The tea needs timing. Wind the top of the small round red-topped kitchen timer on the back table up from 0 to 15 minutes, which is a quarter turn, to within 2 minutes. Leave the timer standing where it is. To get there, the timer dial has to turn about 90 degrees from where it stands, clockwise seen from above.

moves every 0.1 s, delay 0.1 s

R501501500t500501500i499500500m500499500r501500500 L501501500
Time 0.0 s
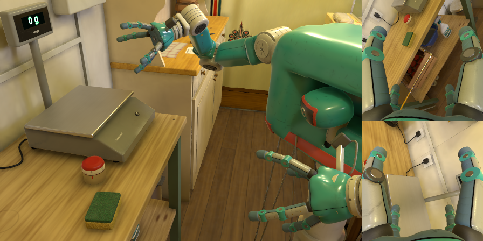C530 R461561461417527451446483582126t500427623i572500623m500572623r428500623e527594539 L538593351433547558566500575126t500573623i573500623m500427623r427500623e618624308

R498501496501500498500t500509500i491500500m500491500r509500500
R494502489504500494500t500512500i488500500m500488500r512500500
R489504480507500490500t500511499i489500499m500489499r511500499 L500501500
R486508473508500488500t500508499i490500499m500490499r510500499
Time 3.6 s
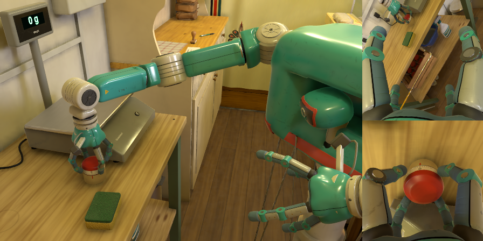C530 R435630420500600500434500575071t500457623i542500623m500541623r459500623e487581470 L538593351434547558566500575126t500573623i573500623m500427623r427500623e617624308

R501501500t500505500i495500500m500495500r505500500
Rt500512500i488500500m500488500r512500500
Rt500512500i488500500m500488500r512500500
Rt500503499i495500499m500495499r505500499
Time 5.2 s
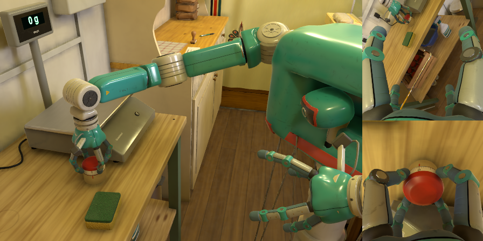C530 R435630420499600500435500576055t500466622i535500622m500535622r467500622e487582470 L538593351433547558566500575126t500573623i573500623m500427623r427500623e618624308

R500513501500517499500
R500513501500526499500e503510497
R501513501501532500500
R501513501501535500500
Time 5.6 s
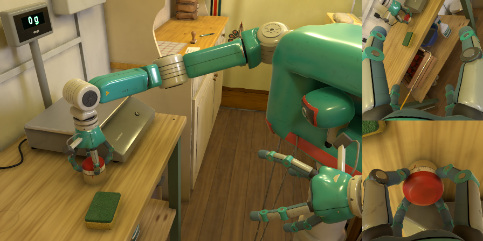C530 R435630419499600500465500594055t500466622i535500622m500535622r467500622e487583469 L538593351433547558566500575126t500573623i573500623m500427623r427500623e618624308

R500513501500536500500
R500513501500536500500
R500513501501536499500
R500513501501536499500
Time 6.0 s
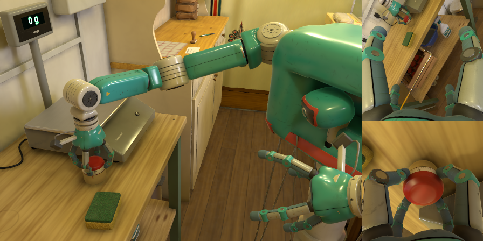C530 R434630419500600500516500599055t500466622i535500622m500535622r467500622e488584468 L538593351433547558566500575126t500573623i573500623m500427623r427500623e618624308

R501513501500536500500
R501513502500535500500
R501513502501535500500e504511497
R501513502501531500500
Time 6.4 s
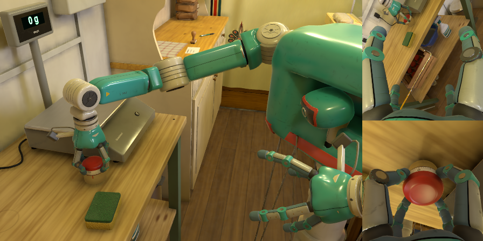C530 R434630419499600500562501579055t500466622i535500622m500535622r467500622e488586468 L538593351433547558566500575126t500573623i573500623m500427623r427500623e618624308

R501513502500524499500
R501513502501513499500
R501513502501505499500
hold
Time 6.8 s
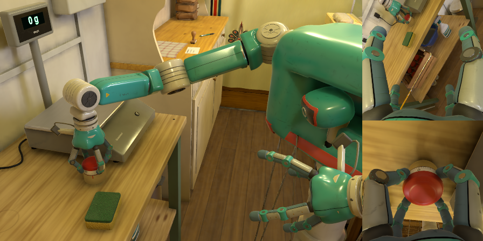C530 R434630419499600500577501563055t500466622i535500622m500534622r467500622e489586467 L538593351433547558566500575126t500573623i573500623m500427623r427500623e618624308

hold
R501506502
R501501502t500520493i470500488m500471488r529500488
R501500501t500507499i489500498m500489498r511500498
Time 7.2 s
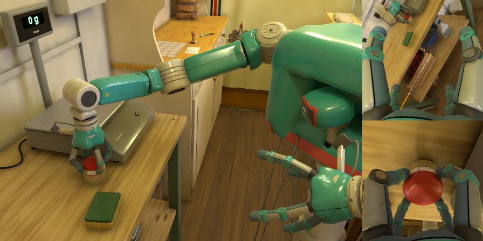C530 R434630419500600500578500563055t500466622i535500622m500535622r466500622e489586467 L538593351434547558566500575126t500573623i573500623m500427623r427500623e618624308

R501500501t500499500i501500500m500501500r500500501
Rt500498500i502500500m500502500r499500500
Rt500497500i502500500m500502500r498500500
Rt500497500i503500500m500503500r497500500
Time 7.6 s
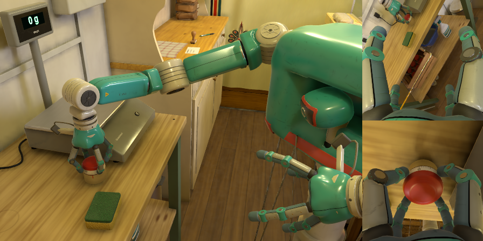C530 R435630420500600500578500563061t500463623i538500623m500537623r464500623e488586468 L538593351434547558566500575126t500573623i573500623m500427623r427500623e618624308

Rt500496500i503500500m500504500r494500500
Ri503500500r495500500
hold
hold
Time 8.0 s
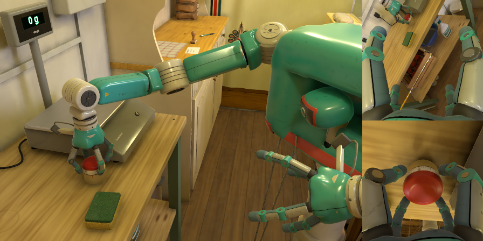C530 R435630420500600500578500563068t500459623i541500623m500541623r459500623e488586467 L538593351434547558566500575126t500573623i573500623m500427623r427500623e618624308

R501499501t500496500i504500500m500504500r496500500
R501490501500500501500t500487500i512500500m500513500r488500500
R502479501t500485500i515500500m500515500r485500500
R505468502499500503500t500489500m500512500
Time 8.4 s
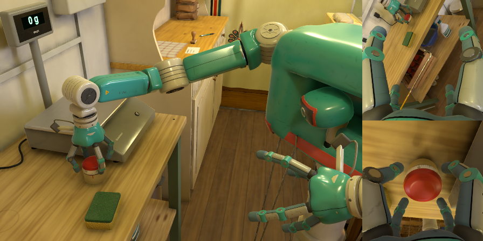C530 R435624420499600500578501563093t500446623i553500623m500553623r447500623e488584468 L538593351434547558566500575126t500573623i573500623m500427623r427500623e618624308

R508463504497500506500m500506500
R514464507496500509500e497490532
R519466509495500511500r499500500e498486541
R523473510494500513500e502492542
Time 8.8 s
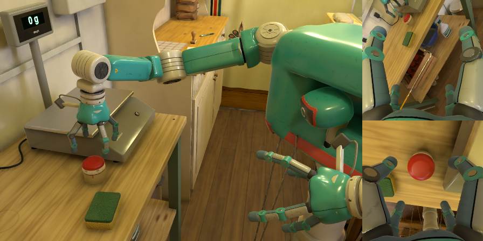C530 R441608422484599494576516562100t500444623i556500623m500556623r443500623e487580481 L538593351434547558566500575126t500573623i573500623m500427623r427500623e618624308

R524480510493500513500
R522485509494500513500
R520489508495500512500
R517493507495500509500
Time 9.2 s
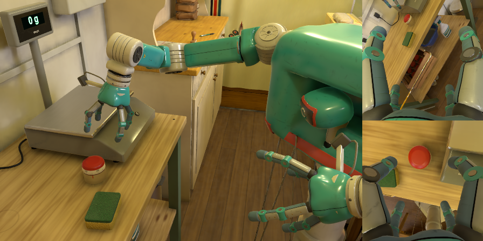C530 R448602426467594487572534560100t500444623i556500623m500556623r443500623e490580496 L538593351434547558566500575126t500573623i573500623m500427623r427500623e617624308

R513496506496500507500
R508498503498499504500
hold
R500501500500500500500
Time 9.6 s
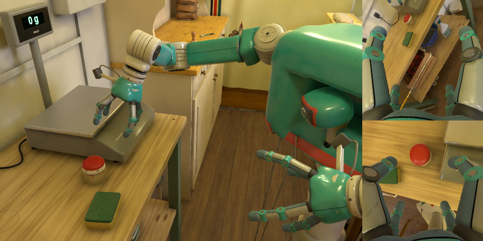C530 R452601427461591483569541559100t500444623i556500623m500556623r443500623e491581501 L538593351434547558566500575126t500573623i573500623m500427623r427500623e617624308

hold
R501501501
hold
hold
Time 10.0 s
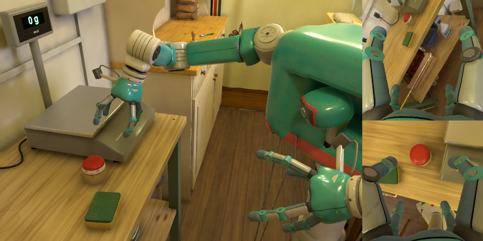C530 R452601427461591483569541559100t500444623i556500623m500556623r443500623e491581501 L538593351434547558566500575126t500573623i573500623m500427623r427500623e618624308

hold
hold
hold
hold
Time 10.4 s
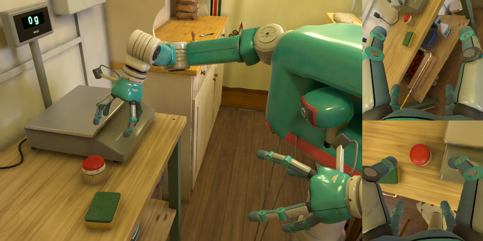C530 R452601427461591483569541559100t500444623i556500623m500556623r443500623e491581501 L538593351434547558566500575126t500573623i573500623m500427623r427500623e618624308

hold
hold
hold
hold
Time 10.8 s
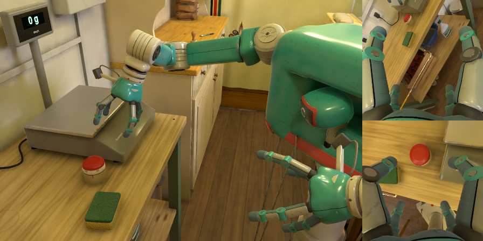C530 R452601427461591483569541559100t500444623i556500623m500556623r443500623e491581501 L538593351434547558566500575126t500573623i573500623m500427623r427500623e618624308

hold
hold
hold
hold
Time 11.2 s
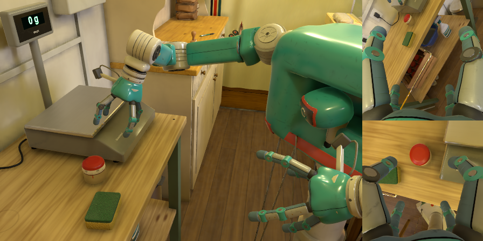C530 R452601427461591483569541559100t500444623i556500623m500556623r443500623e491581501 L538593351434547558566500575126t500573623i573500623m500427623r427500623e618624308

done
